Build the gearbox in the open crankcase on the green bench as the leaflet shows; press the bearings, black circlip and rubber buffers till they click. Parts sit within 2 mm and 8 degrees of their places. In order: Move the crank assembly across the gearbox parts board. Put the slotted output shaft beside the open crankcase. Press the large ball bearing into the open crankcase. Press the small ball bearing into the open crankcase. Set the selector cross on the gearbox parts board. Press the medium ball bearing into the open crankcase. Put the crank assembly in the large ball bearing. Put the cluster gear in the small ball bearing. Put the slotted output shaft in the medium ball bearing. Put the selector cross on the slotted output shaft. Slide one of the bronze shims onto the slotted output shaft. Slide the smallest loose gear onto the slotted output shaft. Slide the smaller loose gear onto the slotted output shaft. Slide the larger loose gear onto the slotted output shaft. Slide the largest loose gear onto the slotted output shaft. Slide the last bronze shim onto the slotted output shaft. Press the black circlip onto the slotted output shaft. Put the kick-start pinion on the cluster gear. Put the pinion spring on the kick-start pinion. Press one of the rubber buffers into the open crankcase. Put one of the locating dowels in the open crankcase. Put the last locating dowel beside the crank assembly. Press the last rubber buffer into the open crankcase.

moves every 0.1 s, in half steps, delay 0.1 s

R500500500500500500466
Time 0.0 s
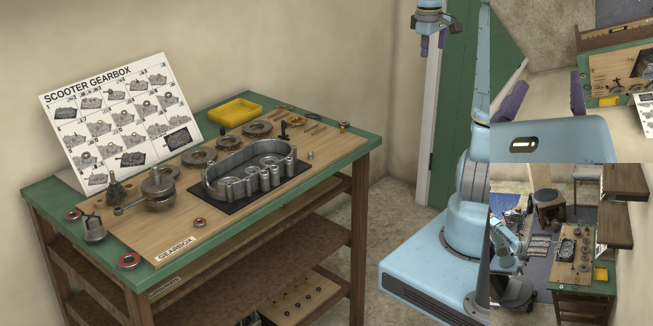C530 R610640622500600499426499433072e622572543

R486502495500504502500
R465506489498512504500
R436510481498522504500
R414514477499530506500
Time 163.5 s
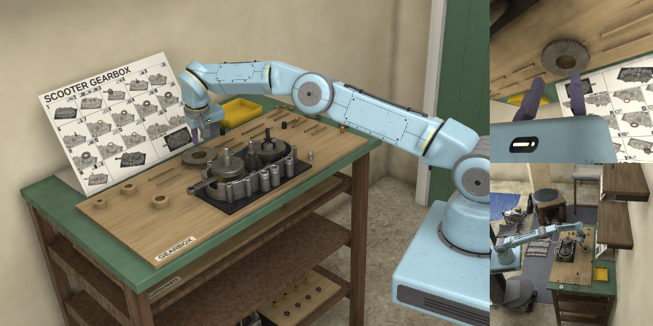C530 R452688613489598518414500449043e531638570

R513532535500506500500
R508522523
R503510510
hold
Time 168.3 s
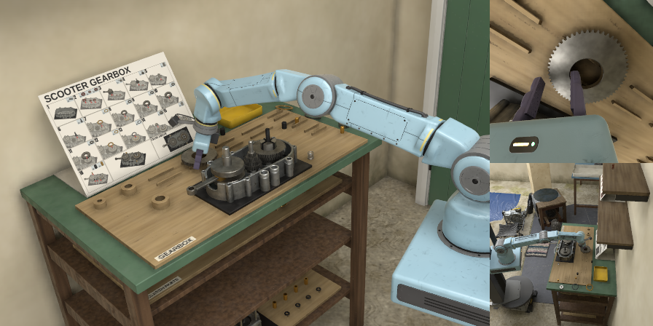C530 R451705618472596501505500600043e535642577

R500500500500500500478
hold
hold
hold
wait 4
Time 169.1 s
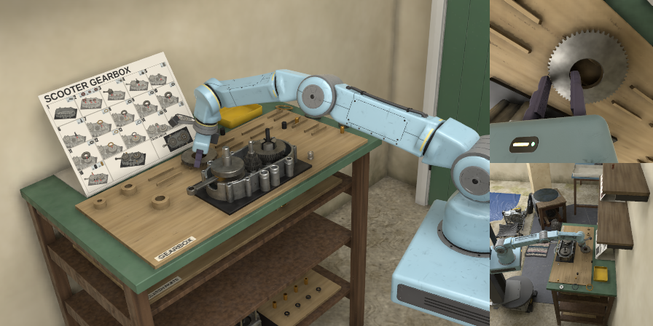C530 R451705618472596501505500600029e535642577

hold
hold
R500498500500500500490
R502488500
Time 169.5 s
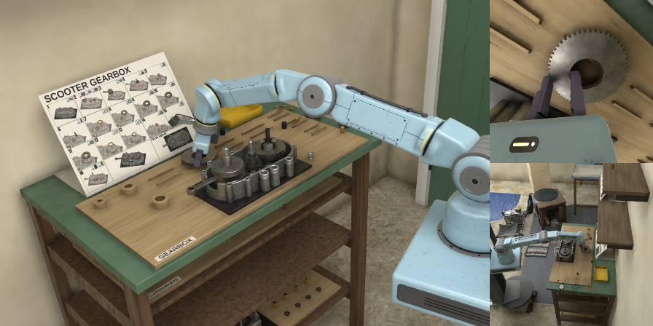C530 R451705618472596501505500600028e535642577

R506480501
R515482509
R521494514
R519504512
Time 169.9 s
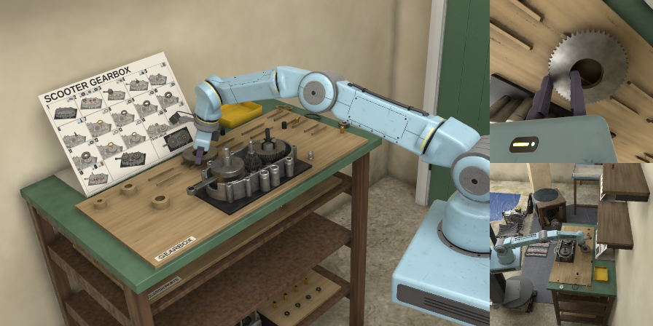C530 R452703618472596501505501600028e537639578

R511508507
R502506500
hold
hold
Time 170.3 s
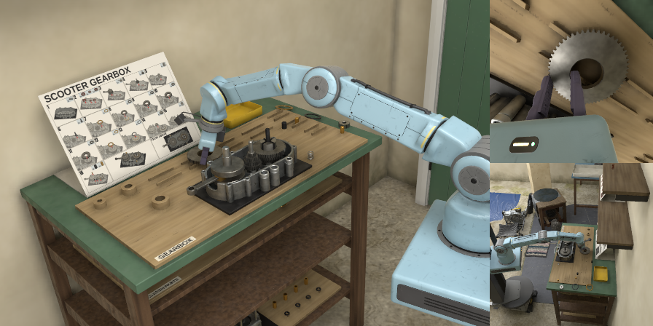C530 R455705620472596501505501600028e538638580

hold
R500500500500500500515
R500500500500500500510
hold
hold
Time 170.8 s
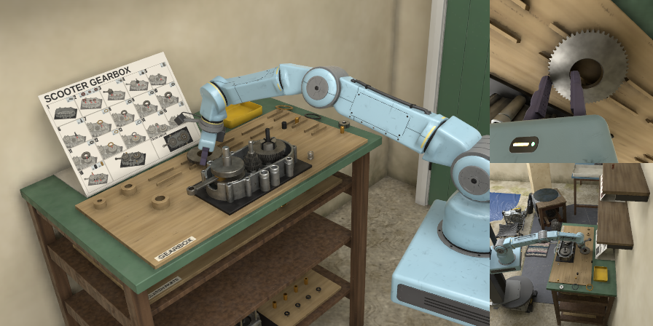C530 R455705620472596500505501600036e538638579

R500498500
R502482500500500498500
R502466500501500494505
R503468506501500490500
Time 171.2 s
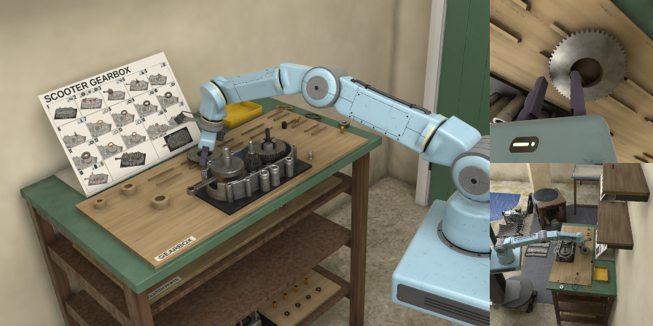C530 R455703620473596500505501600038e538637579

R503478508499500490500
R505490508499500492500
hold
R500502498500500500500
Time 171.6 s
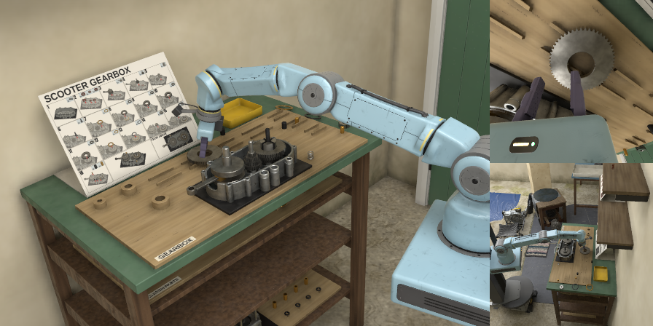C530 R456698621479598501505500600043e535641577

hold
hold
hold
R496516500
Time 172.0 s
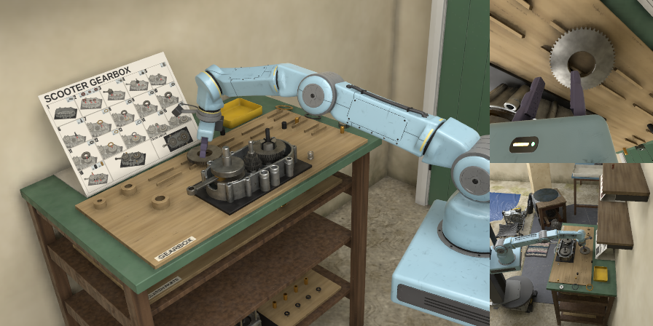C530 R456698621479598501505500600043e536641577

R494530499
R494532495
R497522492
R499512494
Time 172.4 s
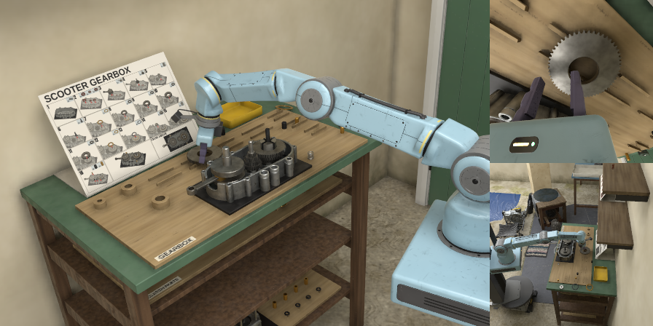C530 R455702621479598501505500600043e535644577

hold
hold
hold
R500502498500500498478
hold
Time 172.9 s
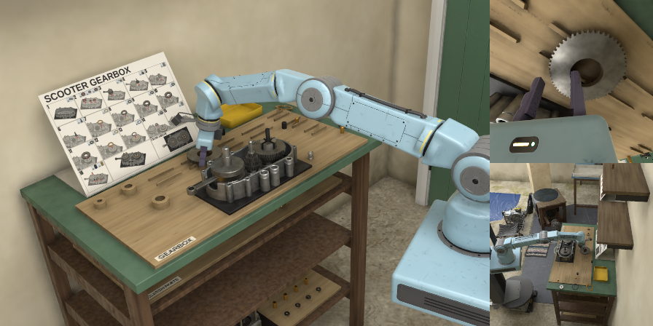C530 R455704620479598501505500600043e535643577

hold
hold
hold
hold
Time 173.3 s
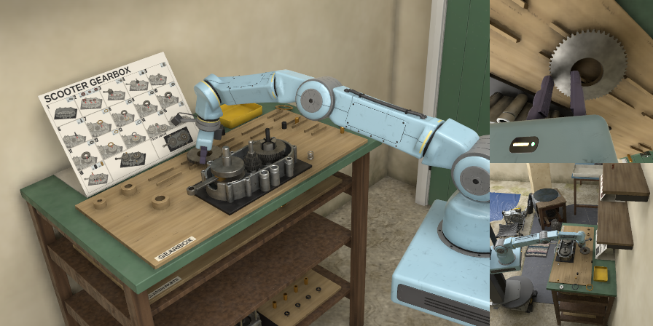C530 R455704620480598501505500600028e534644577

R502490500498500500492
R506468497
R516436495500504500504
R527406490502506500500e534408499
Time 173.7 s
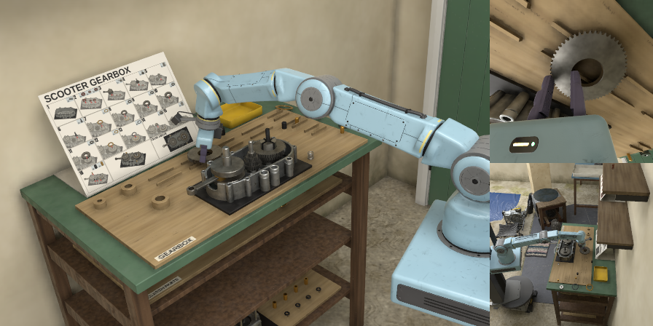C530 R455702619480598500505501600027e535642577

R537392483502508500500
R544394478500508500500
R554404471500510500500
R568420468502512500500
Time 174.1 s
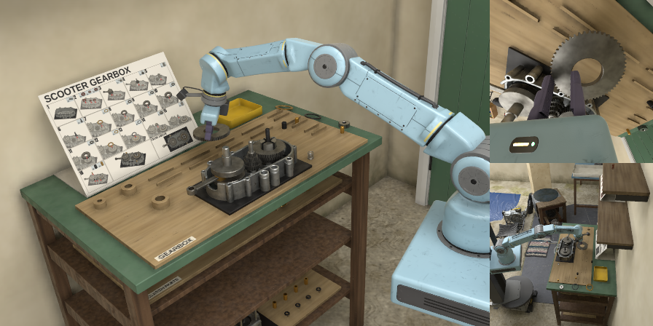C530 R463681616480598502511501599027e544620575

R579442463502512500500
R585468459500512500500
R587492460500514498500e570422472
R587506460502514498500
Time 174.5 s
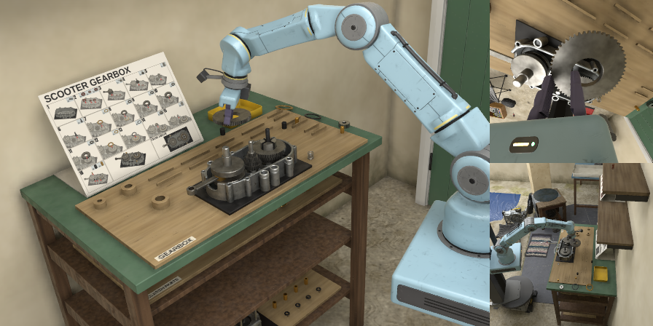C530 R479669608480598504520500598027e559596568

R585512461502512500500
R569516466500510500500
R546522478500506500500
R521534490
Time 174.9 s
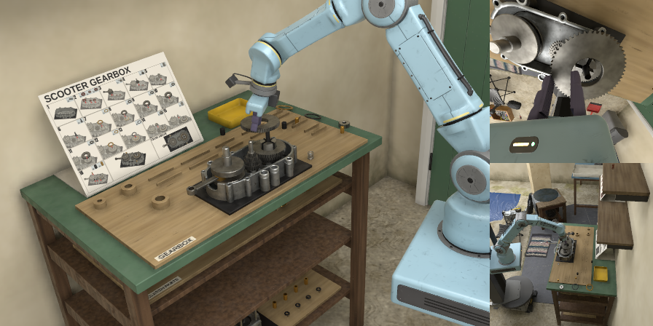C530 R497672600480598506529500596027e571584562

R508540497
R502538500
R500528500
R500512500
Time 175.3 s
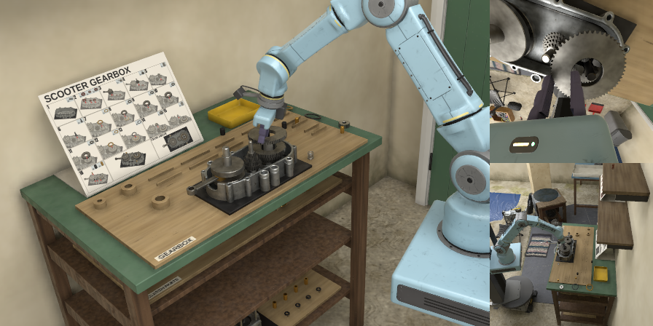C530 R500680599480598506530500595027e570585563

hold
hold
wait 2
R502498502
R502502504
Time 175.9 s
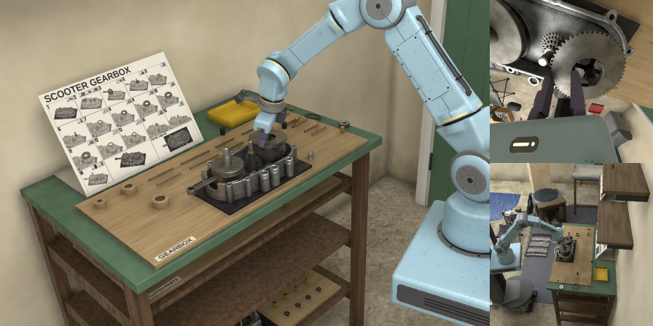C530 R500682599480598506530500595027e569586563

R503504506
R503504506500502498500
R502506502
R502506500
